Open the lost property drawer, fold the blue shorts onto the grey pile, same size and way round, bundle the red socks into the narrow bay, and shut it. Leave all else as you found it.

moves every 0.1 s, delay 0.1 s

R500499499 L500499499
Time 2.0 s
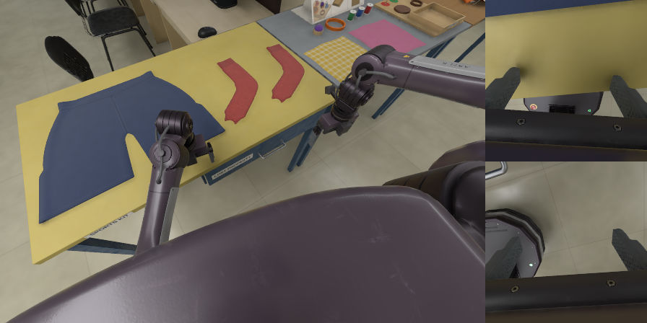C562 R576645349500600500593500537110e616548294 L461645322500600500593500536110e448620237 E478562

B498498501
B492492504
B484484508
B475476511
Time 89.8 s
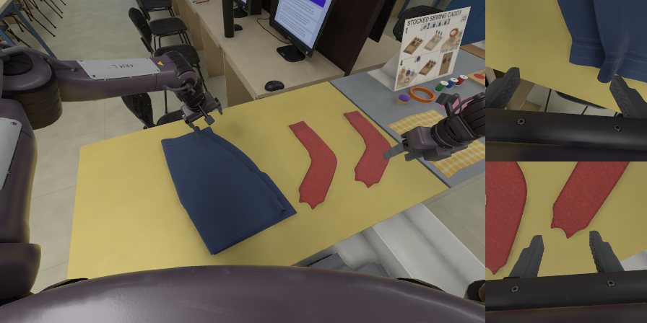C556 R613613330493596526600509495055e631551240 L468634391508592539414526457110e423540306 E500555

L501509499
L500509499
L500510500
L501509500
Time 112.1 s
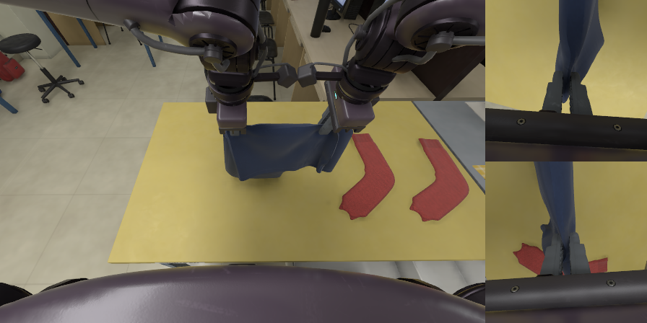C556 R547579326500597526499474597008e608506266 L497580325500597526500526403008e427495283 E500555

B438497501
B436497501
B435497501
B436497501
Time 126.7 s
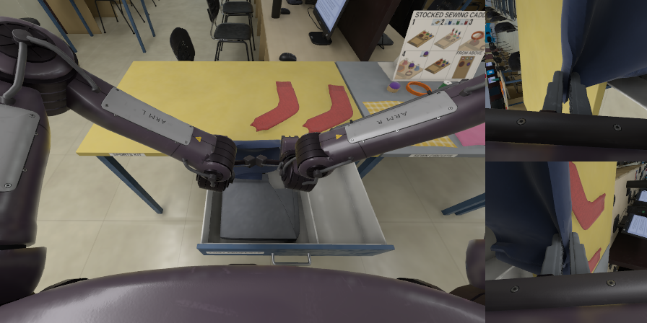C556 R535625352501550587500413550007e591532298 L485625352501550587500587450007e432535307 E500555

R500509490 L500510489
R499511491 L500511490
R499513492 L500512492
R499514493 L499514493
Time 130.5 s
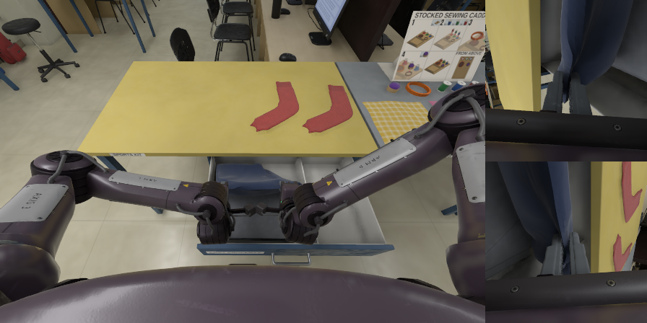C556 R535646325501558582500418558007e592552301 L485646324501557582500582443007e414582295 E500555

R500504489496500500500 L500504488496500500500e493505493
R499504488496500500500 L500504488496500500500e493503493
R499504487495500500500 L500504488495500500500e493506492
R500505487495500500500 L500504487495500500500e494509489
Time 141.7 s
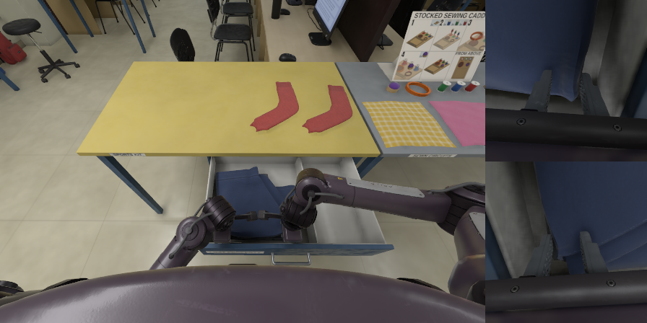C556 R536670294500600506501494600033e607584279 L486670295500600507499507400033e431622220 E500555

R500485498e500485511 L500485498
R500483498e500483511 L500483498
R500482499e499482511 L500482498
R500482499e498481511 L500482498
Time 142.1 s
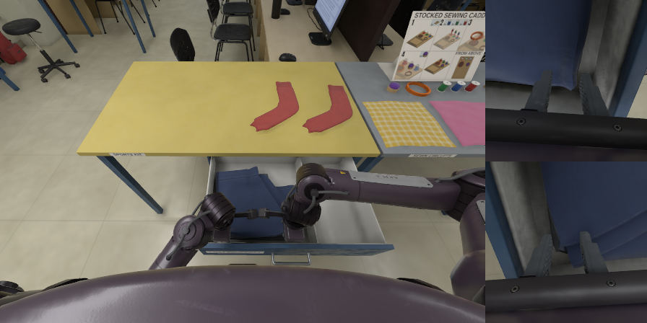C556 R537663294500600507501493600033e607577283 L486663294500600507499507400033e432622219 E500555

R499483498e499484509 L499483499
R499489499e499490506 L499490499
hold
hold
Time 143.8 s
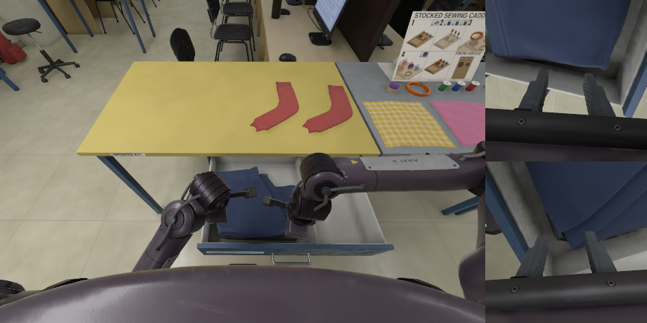C556 R538652295499599511525490596045e608563288 L484641307501596526504526404042e432624229 E500555

R503491503502508501500e503490499 L497483511505499500503
R504491504502508501500e504490498 L498486510504499500500
R505491504502509501500e504488498 L499488507503499499500
R506491504501509501500e505485498 L499493504502500499500
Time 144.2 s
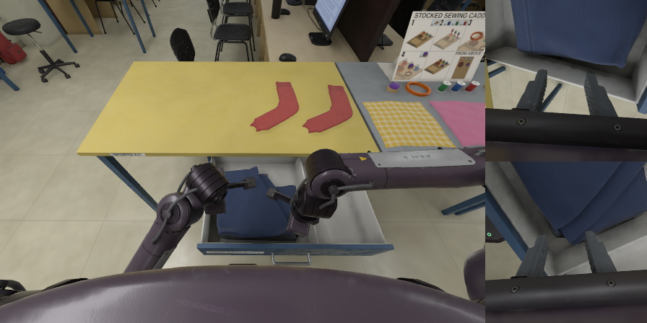C556 R539648297499599513537488592045e610558287 L484634312500594533506533406045e432624233 E500555

R508490505501509501500e504483496 L499498501501500500500
R510490507502509501500e507484493
R510490509502509501500e508490491
R512490509502509501500e509492488
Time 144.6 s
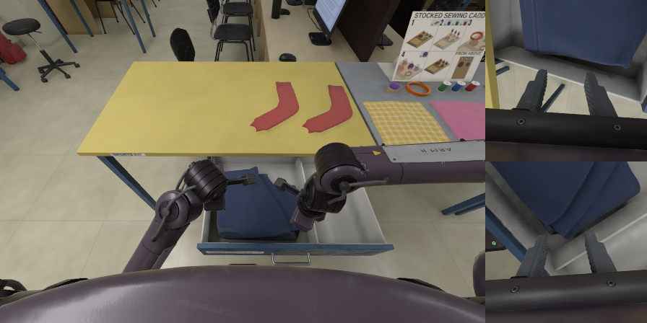C556 R543644300500599516550487585045e613551284 L483633313500594534506534406045e432624233 E500555

R514490510502509501500e511495485
R516489513503512502500e515498482
R518489514505516504500e517496477
R520489516506518504500e516497475 Le498498501
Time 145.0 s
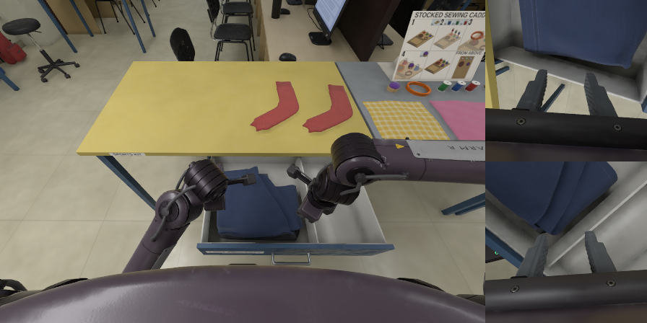C556 R550639305500598520565485575045e620549275 L483633313500594534506534406045e432625234 E500555

R521489517506518504500e516500476
R522489518506517504500e514499475
R523490518505517504500
R524489519505517504500
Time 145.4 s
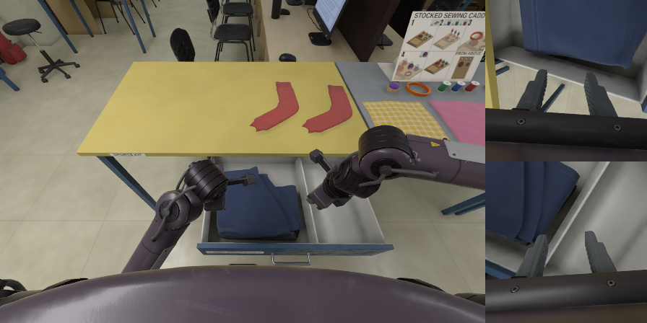C556 R560635313500596528583484553045e626549264 L483633313500594534506534406045e431624234 E500555

R525489520506516504500
R526489520506516504500
R526489520505516504500
R526489520505516504500
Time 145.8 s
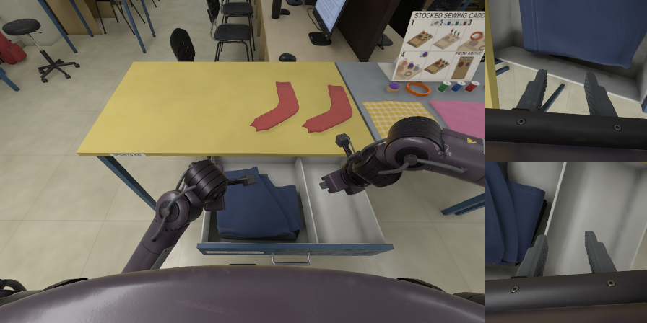C556 R572631322502593536595487529045e629549254 L483633313500594534506534406045e431624234 E500555

R526489520505515503500 L499499499
R526489520505514503500
R526490519505514503500
R525490519505514503500
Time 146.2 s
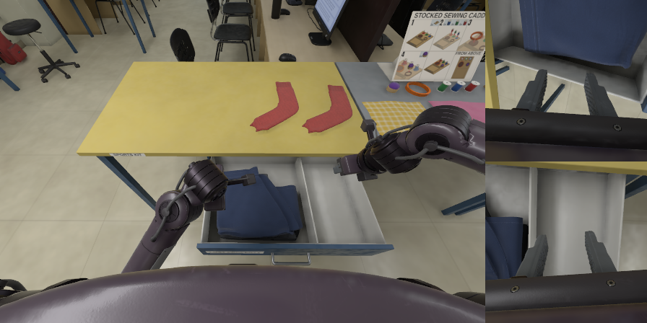C556 R584626332506591542599491505045e630550249 L483633313500594534506534406045e431624234 E500555

R524490518505514503500
R523491517504513503500
R522491516504512503500
R521492516504511502500
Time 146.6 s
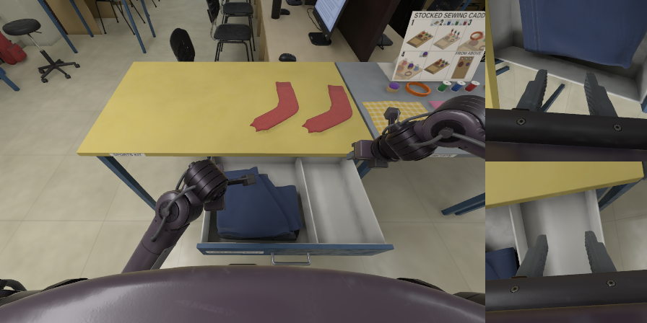C556 R595622340510588546599497484045e630550248 L483633313500594534506534406045e431624234 E500555

R518493514504510502500
R510495508
R503497501
hold
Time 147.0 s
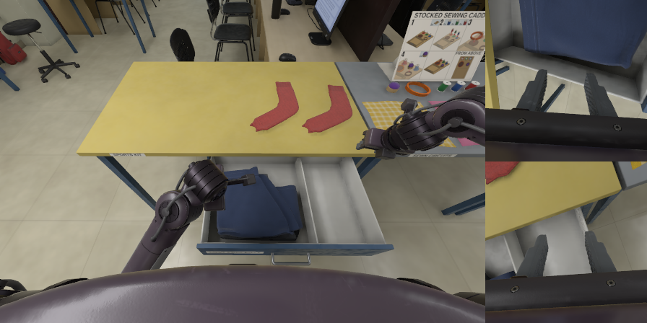C556 R602620345513587548596500473045e630549248 L483633313500594534506534406045e431624234 E500555

hold
hold
R499499499500501500500 L500499501501500500500
L502497505504501499500
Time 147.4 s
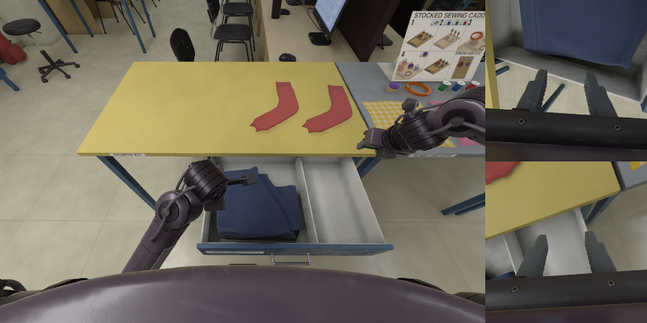C556 R602620345513587548596500473045e630549248 L483633313500594535506534406045e431624234 E500555

L505494511507502499500
L509491516509502498500
L512489521511503497500
L516486524514504496500e488496523
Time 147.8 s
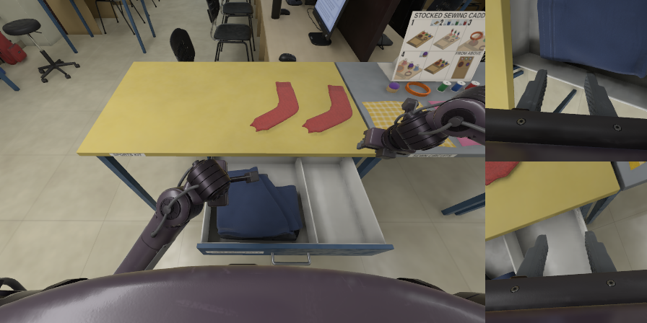C556 R602620345514587548596500473045e630549248 L488630320504588547504546412045e427623240 E500555

L519484525516505495500e484493527
L522483525516507494500
L523482524516509493500
L524483522514511493500
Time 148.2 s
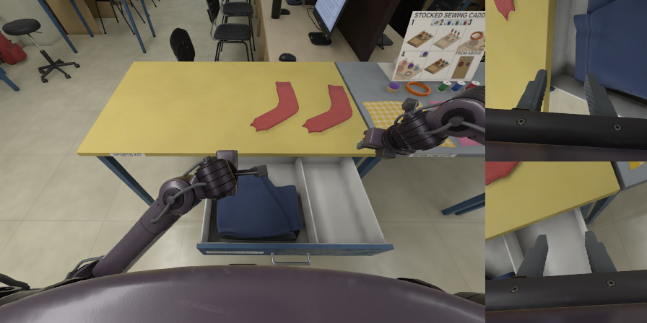C556 R602620345513587548596500473045e630549248 L497622331517574565500566425045e418618254 E500555

L523486518512512492500e478480532
L520490514509513492500e474473534
R499499499 L514496510505514493500e473469531
L507501507501513494500e473466528
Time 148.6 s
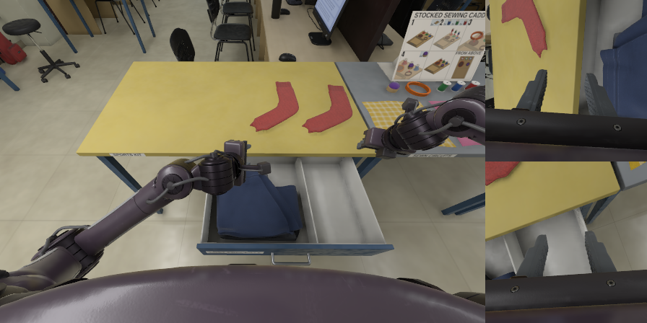C556 R602620345513587548596500473045e630549248 L506618338537562569495576435045e407607268 E500555

L497506505496512495500e473462525
L487510504492509497500e473459520
L476512503488506498500e474457516
L467511502485503499500e475457511
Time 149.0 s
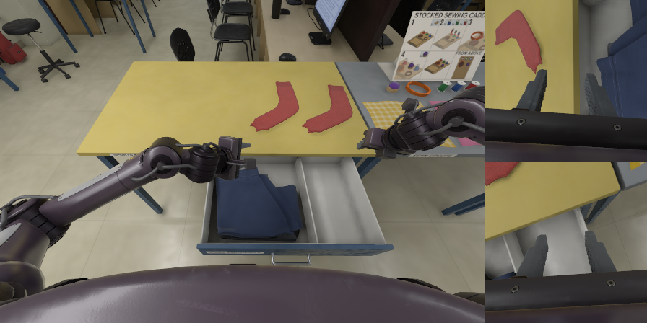C556 R602620344514587548596500473045e630549248 L502622341549566557489569429045e395589277 E500555

L458509501483499500500e477458505
L453506499481495501500e480460501
L449503497480492501500e482463497
L449499496480490500500e483466493
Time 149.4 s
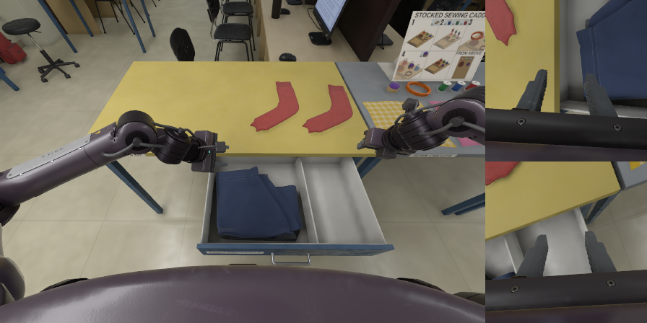C556 R602620344513587548596500473045e630549248 L482626341545580539494547412045e385571277 E500555

L450495494481488499500e486469491
L454492492482486499500e488474490
L459491490483486499500e490480489
L464490490485487498500e493483491
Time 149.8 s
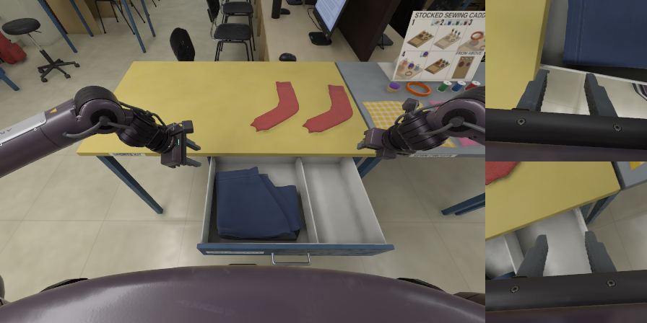C556 R602620344514587548596500473045e631549248 L461623338540588524514520403045e379559271 E500555

L470489490487488498500e494485492
L476490491489490498500e495488492
L482492493492492498500
L488494494494494499500
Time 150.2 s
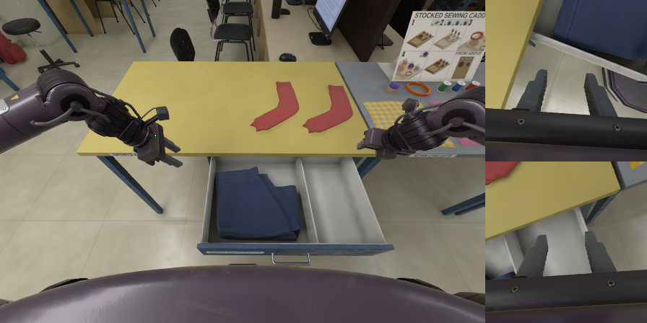C556 R602620344514587548596500473045e631549248 L450619335540590515530503405045e376554266 E500555

L494497496
L498499498499499500500
hold
hold
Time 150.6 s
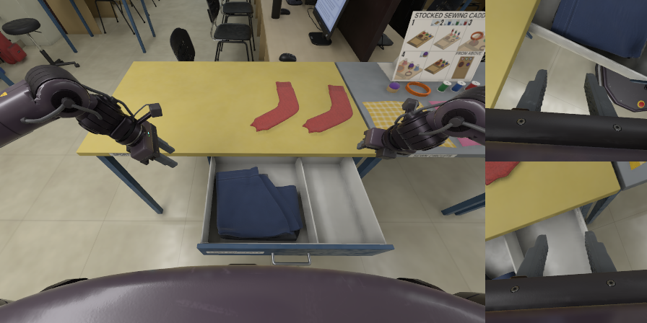C556 R602620344514587548596500473045e631549248 L449618334540591514533500406045e376553265 E500555

L500499499
hold
B503495502
B509487507
B516477512
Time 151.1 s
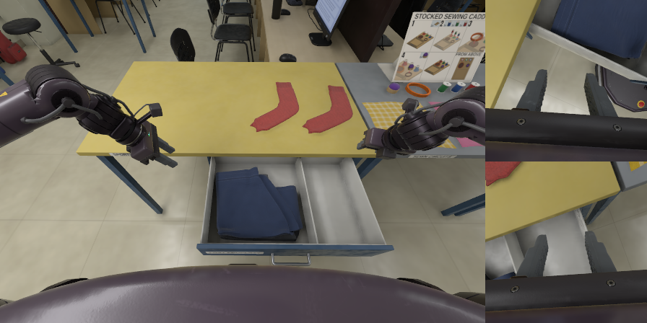C555 R602619345514586548596500473045e632550249 L449618334540590514533500406045e377554267 E500555

B523469516
B528462520
B532456523
B535452525
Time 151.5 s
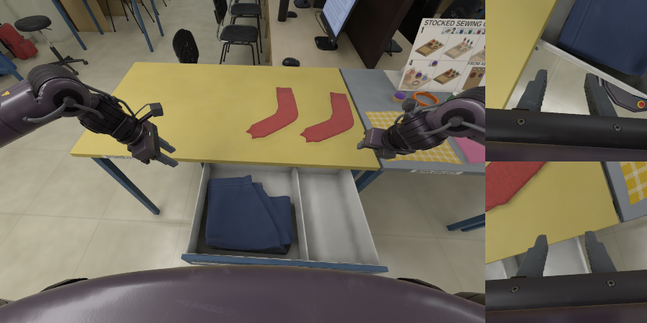C556 R602620345514587548596500473045e631549248 L449618334540591514533500406045e376553266 E500555

B537450526
B538449527
B538449527
B537451526
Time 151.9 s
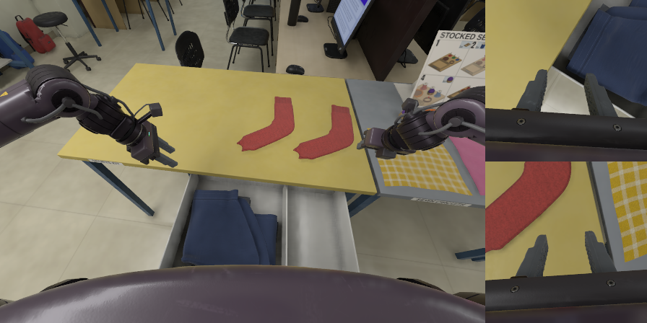C556 R602620345513587548596500473045e630549248 L449618334540591514533500406045e375553266 E500555

B534454525
B529459522
B524466518
B519474514
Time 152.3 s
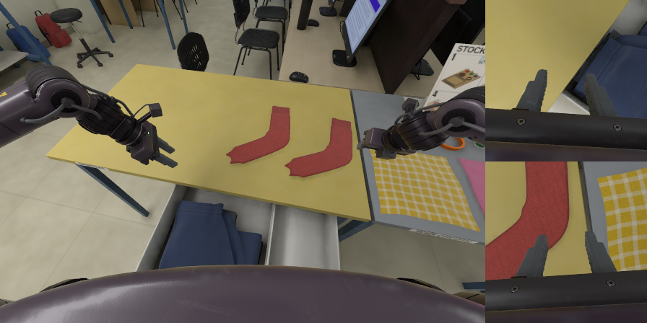C556 R601620344513587548596500473045e630549247 L448618333540591514533500406045e374553264 E500555

B513482509
B506491505
hold
hold
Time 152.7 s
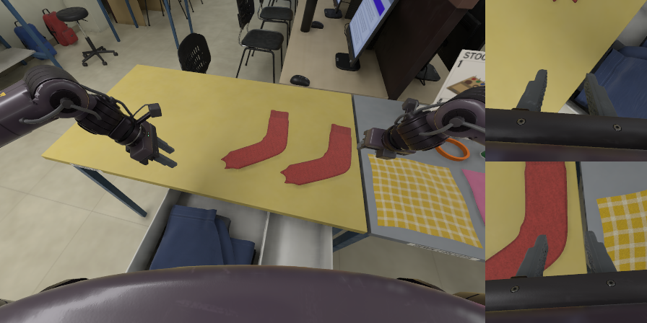C556 R601620344513587548596500473045e630549247 L448618333540591514533500406045e375553264 E500555

hold
hold
hold
hold
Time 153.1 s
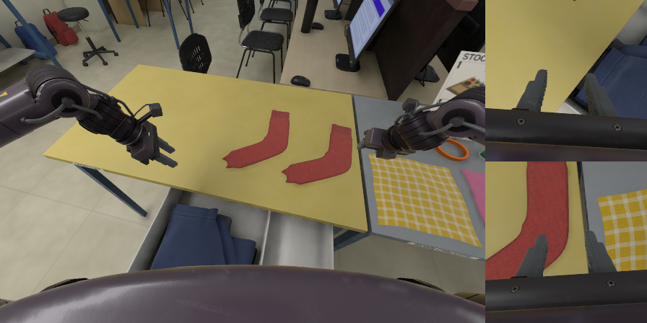C556 R602620345514587548596500473045e631549248 L449618334540591514533500406045e376553266 E500555

hold
hold
hold
L501500499
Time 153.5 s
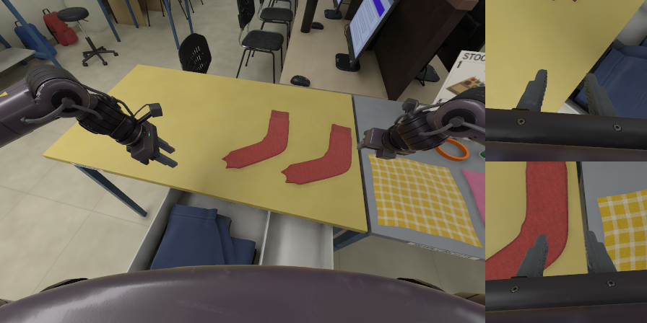C556 R602620344514587548596500473045e631549248 L449618334540591514533500406045e376553266 E500555

R500501502 L511500499
R500503505 L522500499
R500504507 L528500499500501500500
R499504507 L530501500
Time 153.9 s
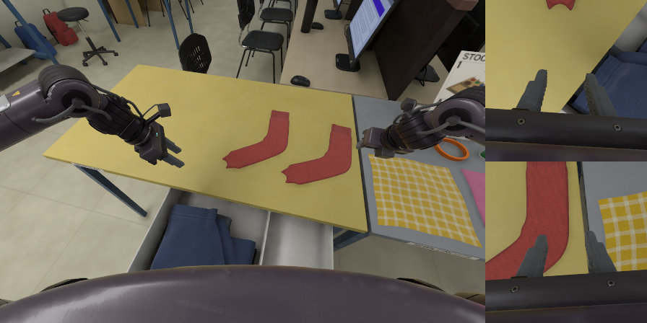C556 R602621347514587548596500473045e630549250 L457618334540591514532500405045e378554271 E500555

R499504508500501500500 L532501499
R499504508 L533500499500501500500
R499504509 L534501499
R499505510 L536501499
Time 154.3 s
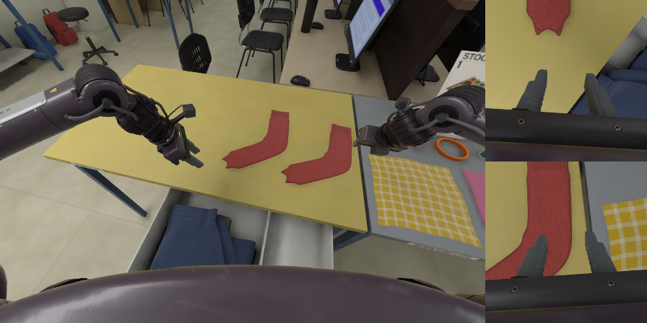C556 R602624351514587548596500472045e629550254 L472619334540591513531500405045e385556281 E500555

R500506511499501500500 L537502500501501500500e521500525
R499506511 L537502500e525500526
R499505511 L537503499500501500500
R499505511 L537503499
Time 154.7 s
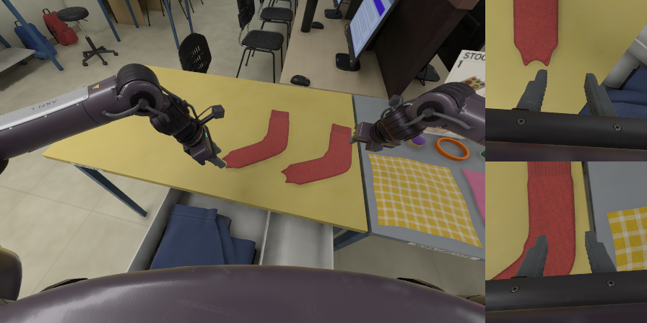C556 R601627356514587547596500471045e627550260 L489620334540591513530500405045e395557291 E500555

R499506511500501500500 L537504499500501499500
R499506512 L537505500
R498506513 L537507500500501500500
R498506513500501500500 L536507501
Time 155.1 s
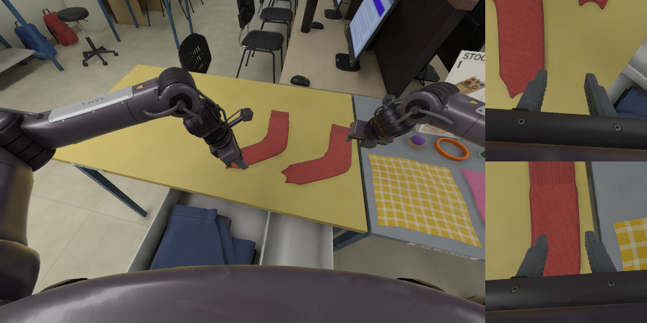C556 R601630362515587546595500470045e625551265 L506623334540591512529499404045e408560300 E500555

R499506512 L535507501501501500500e532502515
R499506512 L534508501e532501513
R499505511500501500500 L533509501
R498505511 L532510501
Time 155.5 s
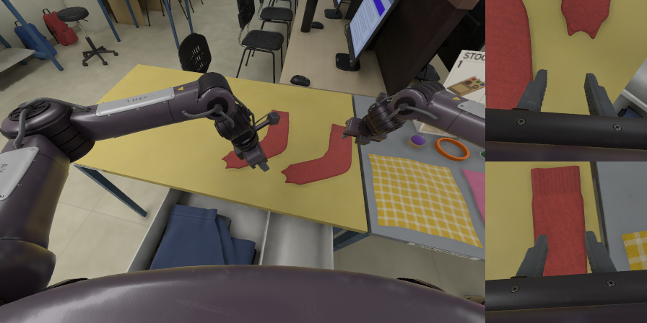C556 R601633368515588546595500469045e622552271 L521627335540591512528500404045e422561306 E500555

R498505512 L530510501500501499500
R499506511499500500500 L529510502
R498505510e491499515 L528510502500501500500
R498504510500501500500 L528510501
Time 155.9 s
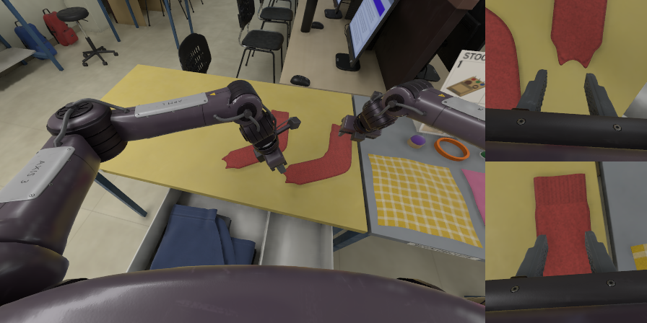C556 R601636373515588545595500468045e619552276 L535632336541591511527499404045e436563308 E500555

R499503510 L526510501
R499504509 L524510501
R499504508 L522510501501501500500
R499503507500501500500 L521509501
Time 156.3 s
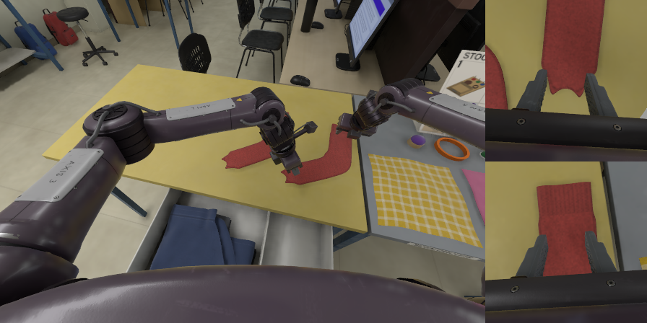C556 R601639378515588545595500468045e616553280 L546637337540591511526500403045e447565308 E500555

R499502506 L520508501
R498502505 L517507501
R499501502 L510504500
hold
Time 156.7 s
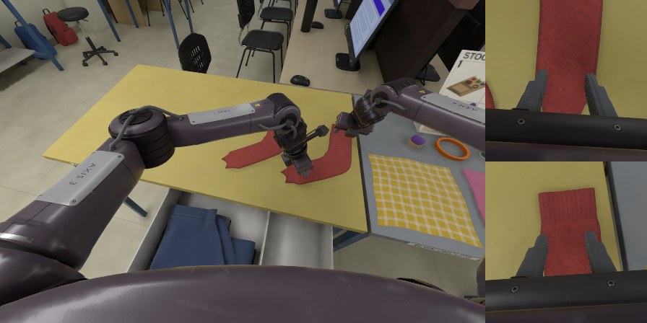C556 R600640380515588545594500467045e614554282 L554640337540591511525500403045e455566307 E500555

hold
hold
hold
hold
R499501499 L499501499
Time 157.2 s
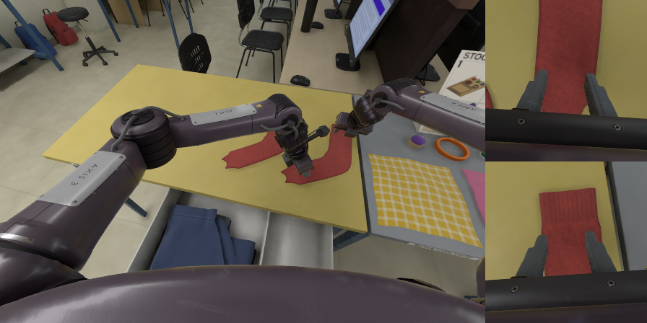C556 R601640380515588545594500467045e614554282 L554640337541591511525500403045e455566307 E500555

R499503499 L499503499
R499505499 L499505499
R499506499 L499506499
R499507499 L499507498e502501499
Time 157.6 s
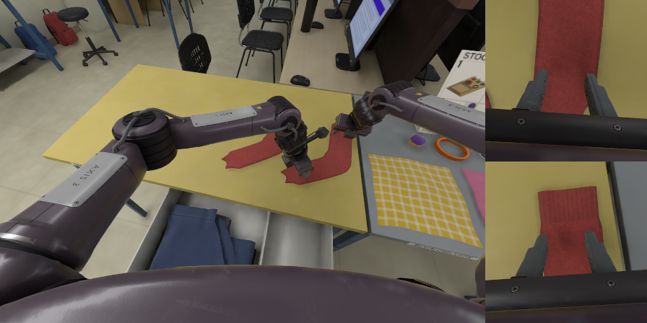C556 R600643380515588545594500467045e613555282 L554643338540591511526500403045e456568307 E500555

R499507499 L499507498e502501499
R499506499499500500500 L498507499e502504498
R499506498 L499506499500500499500e503503499
R499505499 L499505499
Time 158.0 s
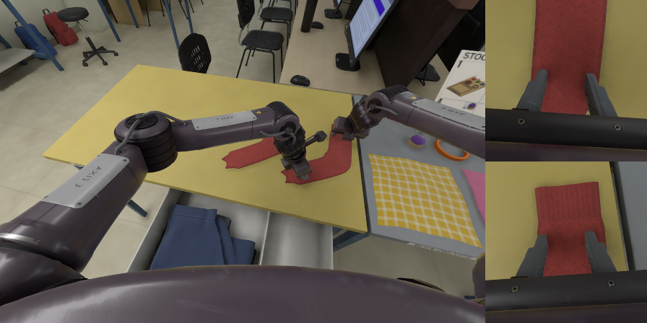C556 R600646380515589544594500467045e612556283 L554646337541591511525500403045e456569306 E500555

R499504499 L498504499
L499502499
hold
hold
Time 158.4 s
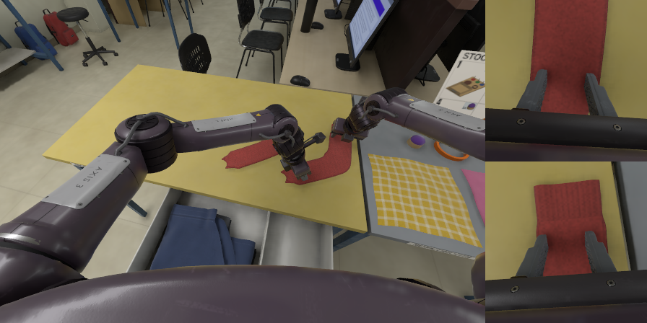C556 R601647381516588544594500467045e612557284 L554647338541590511525500403045e456569307 E500555

R499501498500500500495 L499502499500501500495
R499502498
L498502499
hold
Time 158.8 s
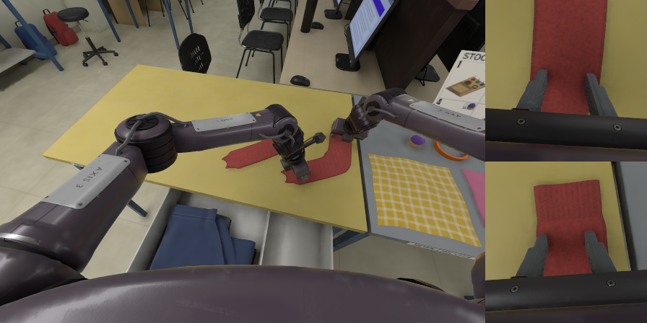C556 R601647381516588544594500467041e612557284 L554647338542590511525500403045e456569307 E500555

R499502499
L499502499499499501497
hold
L499502499500500500500
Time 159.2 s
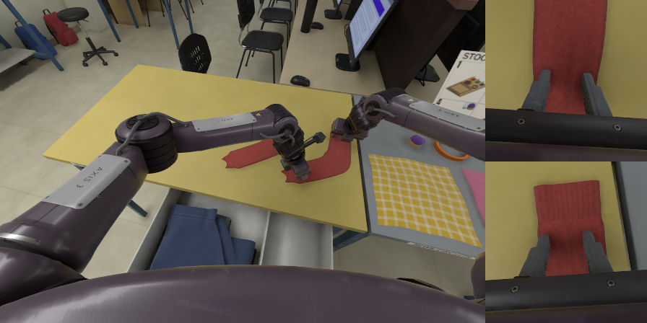C556 R601647381516588544594500467040e612557284 L554647338541590511525500403037e456569307 E500555

hold
hold
hold
L499502499500500501503
hold
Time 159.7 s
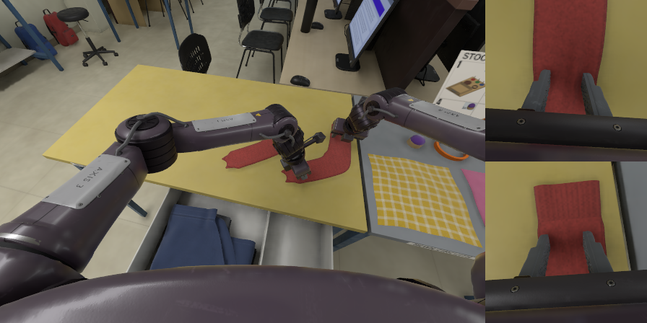C556 R601647381516588544594500467040e612557284 L554647338541590511525500403037e456569307 E500555

hold
hold
hold
L498502499500500500497
hold
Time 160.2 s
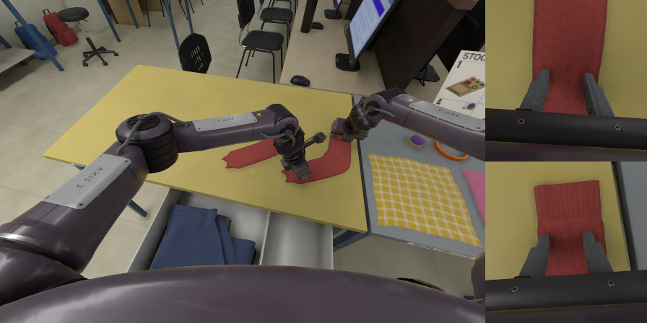C556 R601647381516588544594500467040e612557284 L554647338541591511525500403040e456569307 E500555

hold
hold
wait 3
L499502499499500500503
hold
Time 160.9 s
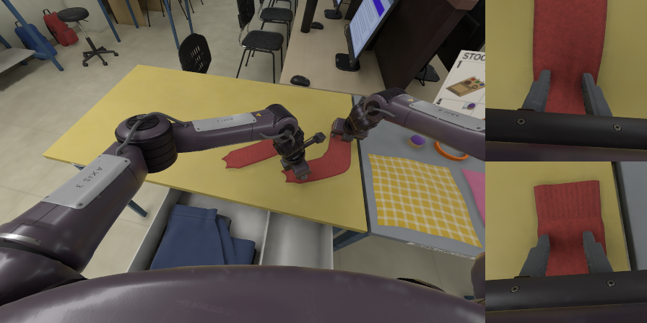C556 R601647381516588544594500467040e612557284 L554647338541590511525500403037e456569307 E500555

hold
hold
hold
L499502499500500500497
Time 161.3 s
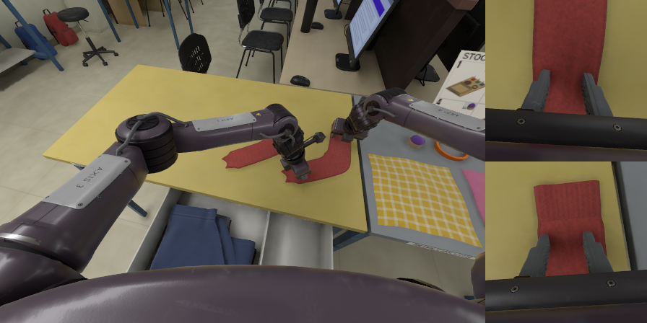C556 R601647381516588544594500467040e612557284 L554647338542590511525500403040e456569307 E500555

hold
hold
L498502499500500501509
hold
hold
